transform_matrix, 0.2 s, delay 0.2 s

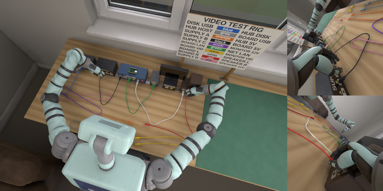R 639 -315 794, -3 34 -94, -10 93 35, 5, tips 16 31 104, 21 48 106, 6 49 106. L 594 278 851, 6 0 -100, 2 100 0, 20, tips 13 -23 105, 20 -56 105, 5 -56 106. Base. Camera 169 -156 1792, 36 11 -93, 27 -96 -1
right matrix: -0.994 -0.100 -0.033 0.639 -0.105 0.933 0.344 -0.315 -0.003 0.346 -0.938 0.794; gripper: 0.005; thumb: 0.016 0.031 0.104; index: 0.021 0.048 0.106; middle: 0.006 0.049 0.106
left matrix: -0.998 0.020 0.059 0.594 0.020 1.000 -0.003 0.278 -0.059 -0.002 -0.998 0.851; gripper: 0.020; thumb: 0.013 -0.023 0.105; index: 0.020 -0.056 0.105; middle: 0.005 -0.056 0.106
base: 0.000 0.000 0.000

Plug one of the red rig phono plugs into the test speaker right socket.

right matrix: -0.995 -0.096 -0.030 0.639 -0.100 0.934 0.342 -0.316 -0.005 0.343 -0.939 0.794; gripper: 0.000; thumb: 0.015 0.048 0.096; index: 0.018 0.037 0.101; middle: 0.004 0.039 0.100
left matrix: -0.998 0.020 0.057 0.596 0.020 1.000 -0.004 0.279 -0.057 -0.003 -0.998 0.850; gripper: 0.021; index: 0.021 -0.056 0.105; middle: 0.005 -0.056 0.105
